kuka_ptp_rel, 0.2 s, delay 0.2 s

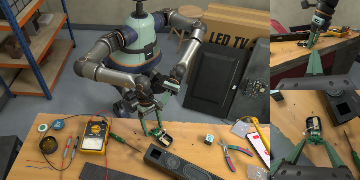R joints 114 59 -108 89 87 -73 -144, 560 -371 744, 42 -5 -91, -12 -99 0, 68. L joints 103 -6 -117 76 139 11 154, 507 -272 765, 36 -91 -23, -93 -37 1, 0. Torso joints 39. Camera 868 -744 1521, -51 44 -74, 65 76 0

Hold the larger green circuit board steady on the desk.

R: GRIP(64.6)
L: GRIP(1.4)
